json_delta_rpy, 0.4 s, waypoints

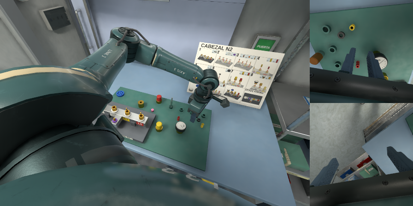R 358 -214 330, 0 0 -100, 0 100 0, 110. L 472 210 86, -1 1 -100, -99 -14 1, 27. Base. Head 47 46. Camera 84 59 565, 47 51 -72, 73 -68 0

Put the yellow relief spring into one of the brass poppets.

{"right": {"position": {"x": -0.1, "y": -0.1, "z": -0.3}}, "left": {"position": {"x": 36.5, "y": -34.6, "z": -22.4}, "rotation": {"roll": -0.2, "pitch": -0.3, "yaw": -0.1}}, "base": {"forward": 0.1, "left": 0.0, "turn_left": 0.0}}
